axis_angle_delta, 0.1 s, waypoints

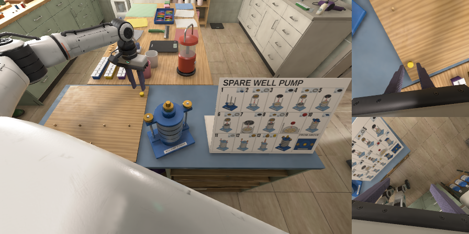R 361 -400 1201, 0 0 -100, -48 -88 0, 128. L 545 402 898, 0 0 -100, -10 100 0, 39. Base. Head 23 54. Camera 137 28 1364, 54 23 -81, 39 -92 0

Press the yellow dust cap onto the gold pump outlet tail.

right position: 0.1 -0.1 0.0; rotation: -0.03 -0.15 0.99 0.4
left position: 0.7 -0.3 -3.0; rotation: 0.14 0.27 -0.95 0.1
head: -0.9 -0.9
